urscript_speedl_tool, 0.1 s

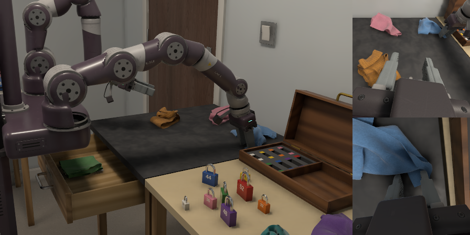R 261 526 1328, 27 95 14, 46 0 -89, 34. L -89 379 1482, 92 37 9, 10 0 -100, 46. Base. Camera 1363, 1 31 95, 100 -2 0

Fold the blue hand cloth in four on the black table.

speedl(in_tool([0.000, 0.000, 0.000, 0.00, 0.00, 0.00]), a=5) # right
rq_move(161) # right
speedl(in_tool([0.000, 0.000, 0.000, 0.00, 0.00, 0.00]), a=5) # left
rq_move(130) # left
set_base([0.000, 0.000, 0.00])
